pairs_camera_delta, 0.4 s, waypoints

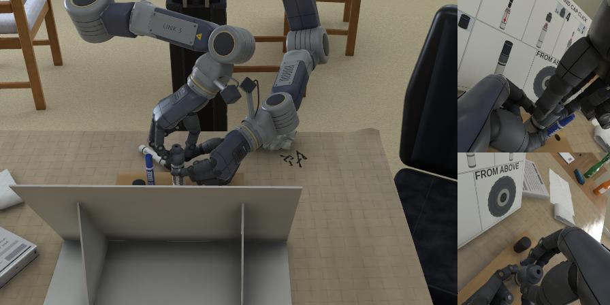R -99 1 1156, 1 80 60, -97 15 -19, 20, tips 15 29 124, 23 64 125, 6 64 125, -10 43 56, -22 42 50. L -97 28 1175, -95 24 21, 2 -61 79, 9, tips 15 -29 124, 16 -62 126, 6 -44 66, -10 -42 59, -21 -41 53. Base. Camera 1691, -1 -80 -60

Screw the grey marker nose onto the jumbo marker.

R: position x=-1 y=+0 z=-1 rotation rx=+0.1 ry=-5.8 rz=-4.3 grip=+8 thumb thumb_x=+0 thumb_y=-4 thumb_z=+1 index index_x=+0 index_y=+4 index_z=+0 middle middle_x=+0 middle_y=+4 middle_z=+0 ring ring_x=+0 ring_y=-1 ring_z=+1 little little_x=+0 little_y=+0 little_z=+0 | L: position x=+2 y=+0 z=+0 rotation rx=-0.1 ry=+0.4 rz=+0.2 grip=-9 thumb thumb_x=+0 thumb_y=-6 thumb_z=-1 index index_x=+1 index_y=+7 index_z=-2 middle middle_x=+0 middle_y=-1 middle_z=-3 ring ring_x=-1 ring_y=+0 ring_z=-2 little little_x=+0 little_y=-1 little_z=-2 | base forward=+0 left=+0 turn_left=+0.0
